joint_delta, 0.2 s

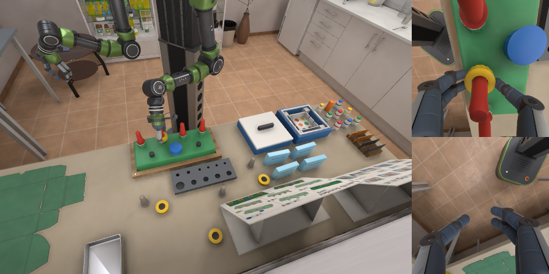R joints 20 -6 128 -29 -92 -141, 396 -390 212, 0 0 -100, -37 93 0, 37, tips 0 -28 146, 12 27 147, -12 26 147. L joints -13 -21 122 -30 -74 -129, 370 207 100, -1 0 -100, 81 59 -1, 44, tips 0 31 145, 12 -30 146, -12 -29 146. Torso joints 773. Base. Camera 777 655 814, -56 -29 -78, -50 86 4

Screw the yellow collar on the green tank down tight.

R500500500500500500501t500499500i500500500m500500500 L573468521704644144485t500489498i500510498m500509498 B500500500
